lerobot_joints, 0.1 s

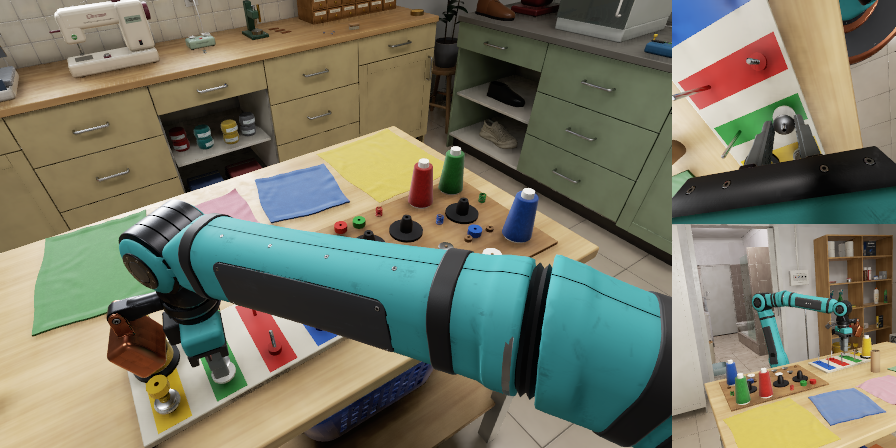R joints -16 -18 119 0 80 -50, 451 114 61, 0 0 -100, -91 41 0, 29. Camera 68 211 579, 58 -53 -63, -71 -71 -6
{"j1.pos": -16.4, "j2.pos": -18.2, "j3.pos": 118.5, "j4.pos": -0.1, "j5.pos": 79.6, "j6.pos": -49.6, "grip.pos": 26}

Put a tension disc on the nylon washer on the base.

{"j1.pos": -16.3, "j2.pos": -18.2, "j3.pos": 119.3, "j4.pos": -0.1, "j5.pos": 78.8, "j6.pos": -49.6, "grip.pos": 17}
